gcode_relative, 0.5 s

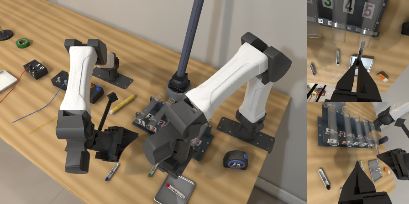R 318 -1 100, -52 57 -63, 4 76 65, 0. L 307 156 66, 4 -1 -100, 5 100 0, 9. Camera 675 269 758, -57 -33 -75, -50 87 0

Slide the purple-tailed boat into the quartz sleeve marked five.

T2 G91 G1 X-30.2 Y3.3 Z-0.8 A0.2 B0.0 C0.2 S0.0
